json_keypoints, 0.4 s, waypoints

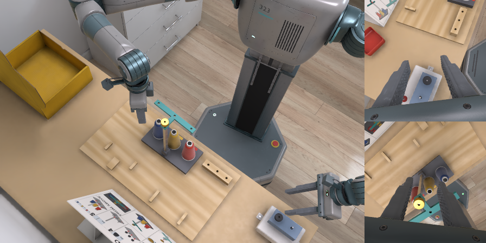R 517 -278 362, 0 1 -100, -84 -54 -1, 46. L 519 276 260, 20 -54 -82, -94 -35 0, 58. Camera 969 92 1403, -42 -20 -89, -48 88 2
{"right": {"points": [516.2, -279.2, 481.7, 544.4, -260.5, 361.9, 488.7, -296.3, 361.5]}, "left": {"points": [495.5, 340.9, 358.0, 482.5, 262.4, 260.1, 555.9, 289.6, 259.8]}}

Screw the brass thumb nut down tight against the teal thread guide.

{"right": {"points": [524.4, -291.7, 481.9, 553.1, -273.8, 362.1, 497.3, -309.6, 361.7]}, "left": {"points": [495.9, 341.2, 357.8, 482.9, 262.7, 259.8, 556.3, 289.9, 259.5]}}
